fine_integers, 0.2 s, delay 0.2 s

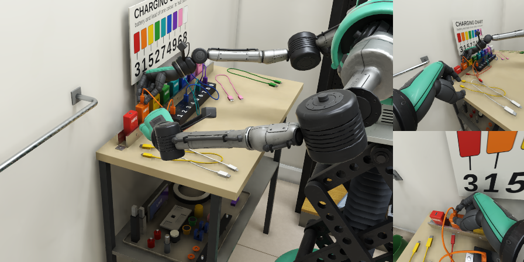R 673 49 101, 7 72 -69, 100 -4 6, 0, tips 16 38 124, 21 60 126, 7 45 63, -10 43 55, -22 42 51. L 455 297 162, 6 -62 -78, -78 45 -42, 14, tips 15 -26 124, 15 -67 126, 6 -44 74, -10 -40 66, -21 -39 60. Base. Camera 16 1188 744, 33 -80 -50, -91 -40 4
67258,4883,10064,-17809,-17468,-8223,0,1646,3848,12358,2147,6012,12641,662,4480,6285,-1022,4293,5541,-2178,4191,5092,45497,29727,16232,12320,-24704,9040,1420,1488,-2624,12437,1542,-6714,12552,613,-4375,7446,-967,-4020,6619,-2079,-3896,5982,0,0,0

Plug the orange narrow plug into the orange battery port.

67212,4890,10406,-17775,-17474,-8298,305,1559,3563,12297,1589,6401,12590,660,4476,6291,-1068,4247,5562,-2172,4189,5082,45439,29700,16240,12320,-24710,9042,1433,1502,-2620,12434,1527,-6744,12552,652,-4296,7428,-971,-4023,6627,-2079,-3881,6029,0,15,4
